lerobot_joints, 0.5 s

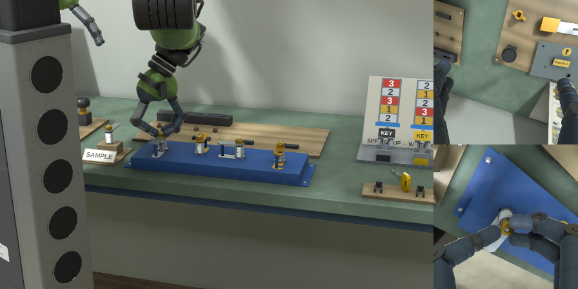R joints -39 -17 93 34 -94 61, 219 -37 54, 3 -1 -100, 91 -42 4, 8, tips 0 -14 130, 12 12 131, -12 10 131. L joints 14 -30 130 -31 -110 -77, 243 297 215, 8 -12 -99, -57 81 -15, 126, tips 0 75 145, 12 -74 147, -12 -74 147. Torso joints 833. Base. Camera -737 -1037 552, 70 62 -35, 65 -76 -1
{"right_j1.pos": -38.7, "right_j2.pos": -17.1, "right_j3.pos": 93.3, "right_j4.pos": 33.6, "right_j5.pos": -94.2, "right_j6.pos": 60.7, "right_grip.pos": 6, "right_thumb_x.pos": 0.0, "right_thumb_y.pos": -13.8, "right_thumb_z.pos": 129.7, "right_index_x.pos": 11.5, "right_index_y.pos": 12.4, "right_index_z.pos": 130.7, "right_middle_x.pos": -11.5, "right_middle_y.pos": 10.2, "right_middle_z.pos": 130.6, "left_j1.pos": 13.7, "left_j2.pos": -29.8, "left_j3.pos": 130.1, "left_j4.pos": -31.3, "left_j5.pos": -109.7, "left_j6.pos": -77.2, "left_grip.pos": 100, "left_thumb_x.pos": 0.0, "left_thumb_y.pos": 75.2, "left_thumb_z.pos": 145.4, "left_index_x.pos": 11.5, "left_index_y.pos": -74.1, "left_index_z.pos": 146.5, "left_middle_x.pos": -11.5, "left_middle_y.pos": -74.1, "left_middle_z.pos": 146.5, "t1.pos": 833.3, "forward.pos": 0.0, "left.pos": 0.0, "turn_left.pos": 0.0}

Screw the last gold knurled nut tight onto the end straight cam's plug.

{"right_j1.pos": -37.6, "right_j2.pos": -18.7, "right_j3.pos": 94.5, "right_j4.pos": 36.3, "right_j5.pos": -88.2, "right_j6.pos": 68.4, "right_grip.pos": 0, "right_thumb_x.pos": 0.0, "right_thumb_y.pos": -1.4, "right_thumb_z.pos": 122.6, "right_index_x.pos": 11.5, "right_index_y.pos": 0.9, "right_index_z.pos": 124.3, "right_middle_x.pos": -11.5, "right_middle_y.pos": 2.3, "right_middle_z.pos": 125.9, "left_j1.pos": 13.7, "left_j2.pos": -29.8, "left_j3.pos": 130.1, "left_j4.pos": -31.3, "left_j5.pos": -109.8, "left_j6.pos": -77.2, "left_grip.pos": 100, "left_thumb_x.pos": 0.0, "left_thumb_y.pos": 75.2, "left_thumb_z.pos": 145.4, "left_index_x.pos": 11.5, "left_index_y.pos": -74.1, "left_index_z.pos": 146.5, "left_middle_x.pos": -11.5, "left_middle_y.pos": -74.1, "left_middle_z.pos": 146.5, "t1.pos": 833.3, "forward.pos": 0.2, "left.pos": 0.0, "turn_left.pos": 0.0}
